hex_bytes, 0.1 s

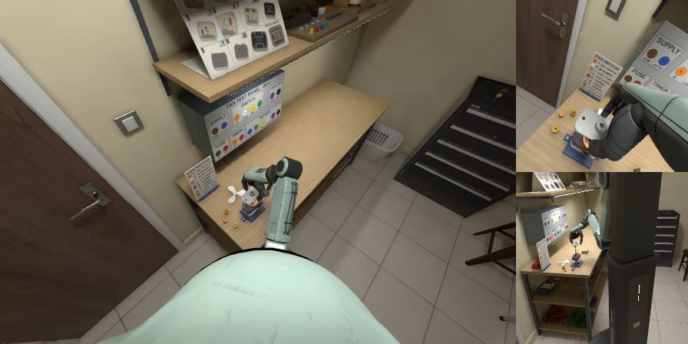R -24 737 459, -10 99 -10, -74 -1 67, 33, tips 19 20 149, 20 92 150, 8 53 76, -13 51 68. Base. Head 5 52. Camera 956, 0 79 61, 100 0 0

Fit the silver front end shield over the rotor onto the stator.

7B8846850800800800D74800800800800800800800800800800800800800800800800800
